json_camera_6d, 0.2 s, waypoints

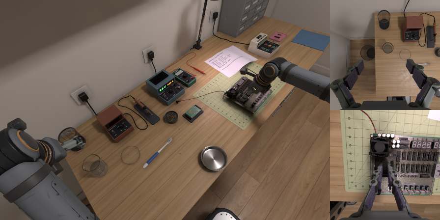R 411 -67 844, -8 42 90, 70 -62 35, 13. L -287 138 461, -20 30 93, 73 -59 35, 106. Camera 730, -9 -59 -80
{"right": {"position": [0.411, -0.067, 0.844], "rotation": [-0.709, -0.661, 0.248, 0.701, -0.621, 0.351], "gripper": 0.013}, "left": {"position": [-0.287, 0.138, 0.461], "rotation": [-0.653, -0.751, 0.101, 0.730, -0.588, 0.348], "gripper": 0.106}}

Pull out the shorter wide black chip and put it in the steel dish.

{"right": {"position": [0.411, -0.064, 0.849], "rotation": [-0.710, -0.662, 0.242, 0.703, -0.640, 0.312], "gripper": 0.007}, "left": {"position": [-0.287, 0.137, 0.462], "rotation": [-0.653, -0.751, 0.103, 0.730, -0.588, 0.349], "gripper": 0.106}}
